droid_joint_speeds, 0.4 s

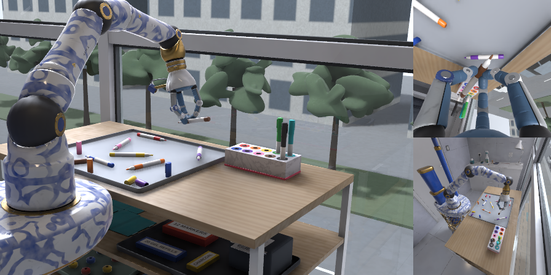R joints -35 47 -25 64 0 76 11, 606 140 894, 3 -32 -95, 99 10 0, 6, tips 0 -17 145, 5 6 143, -6 6 143. Torso joints 428. Base. Camera -383 -937 1222, 68 69 -25, 71 -70 2

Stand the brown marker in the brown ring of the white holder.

[-0.03, -0.09, 0.11, 0.23, -0.78, -0.09, -1.47, 0.96, 0.000, 0.000, 0.000, 0.000, 0.000, 0.000, 0.000, 0.000, 0.000, 0.000, 0.000, 0.000, 0.000]
